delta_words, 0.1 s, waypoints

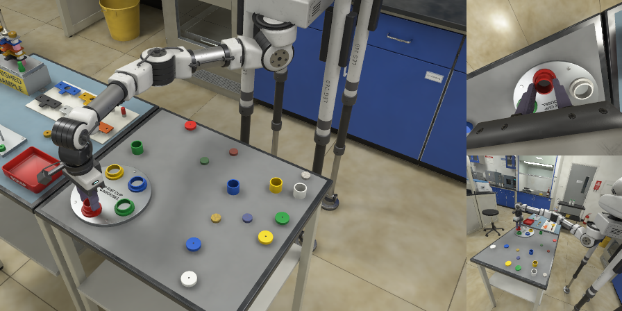R -367 925 811, -1 100 -1, -74 0 67, 34. Base. Camera 972, 0 69 73, 100 0 0

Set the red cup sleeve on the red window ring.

R down 1 tipaway 0 open 7 B500499500
